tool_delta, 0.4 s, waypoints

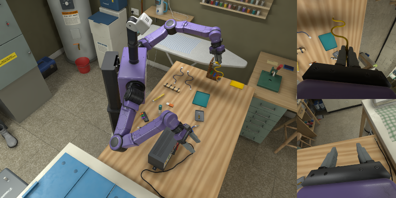R 252 1008 568, 69 58 -44, -53 -1 -85, 60. L 511 944 1211, 29 91 -29, 66 -41 -63, 11. Base. Camera 1267, 0 74 67, 100 0 0

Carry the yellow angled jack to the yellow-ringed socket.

R500501501500500501500 L499501500500500500489 B500500433
